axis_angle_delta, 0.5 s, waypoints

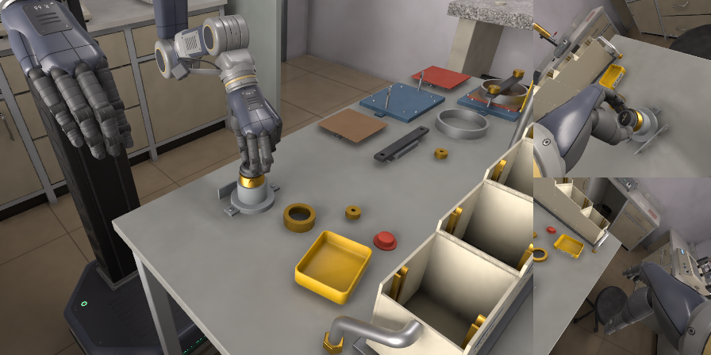R 468 -156 284, 0 0 -100, 100 0 0, 96, tips 15 -12 123, 21 106 124, 4 106 125, -13 107 122, -28 104 102. L 447 106 91, 0 0 -100, -96 27 0, 33, tips 15 -22 124, 23 -70 125, 6 -71 125, -10 -40 62, -21 -39 56. Base. Camera 911 -304 506, -58 56 -59, 70 71 -1

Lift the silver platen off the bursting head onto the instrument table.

right position: 0.0 0.0 0.0; rotation: -0.46 0.89 -0.05 0.1
left position: 0.2 0.4 2.5; rotation: 0.19 0.82 0.54 0.3; gripper: 1.8; thumb: 0.1 -1.0 -0.2; index: -0.1 0.4 -0.1; middle: 0.0 0.5 -0.1; ring: 0.0 0.0 -0.4; little: 0.0 -0.1 -0.3
base: 0.0 0.0 0.0
